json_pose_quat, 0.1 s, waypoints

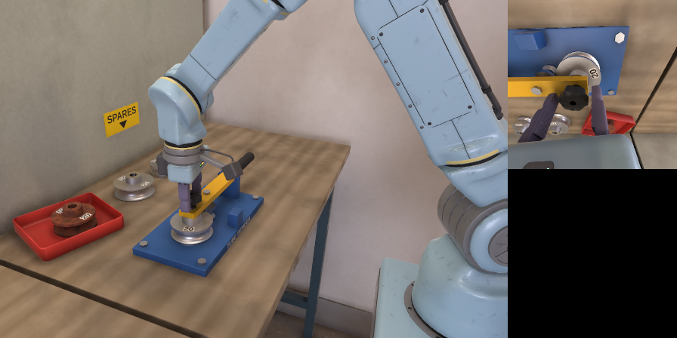R 531 27 97, 0 0 -100, -16 99 0, 52. Base. Camera 227 547 446, 30 -86 -42, -94 -34 4
{"arm": {"position": [0.531, 0.027, 0.097], "rotation": [0.002, 0.081, -0.997, 0.001], "gripper": 0.052}, "base": [0.000, 0.000, 0.000]}

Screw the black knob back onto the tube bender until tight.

{"arm": {"position": [0.515, 0.017, 0.097], "rotation": [0.002, 0.434, -0.901, 0.001]}}
